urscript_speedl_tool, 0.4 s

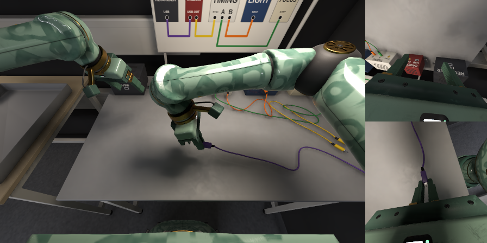R 55 374 205, 40 90 -16, -14 -11 -98, 11. L -184 300 383, 25 90 37, -94 14 30, 85. Base. Head 0 52. Camera 462, 0 79 61, 100 0 0

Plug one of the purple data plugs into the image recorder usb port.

speedl(in_tool([-0.066, -0.002, -0.060, -0.82, -0.22, 0.79]), a=5) # right
rq_move(255) # right
speedl(in_tool([0.066, -0.026, -0.048, 0.38, 0.04, -0.02]), a=5) # left
rq_move(93) # left
set_base([0.000, 0.000, 0.000])
set_head([0.00, 0.00])
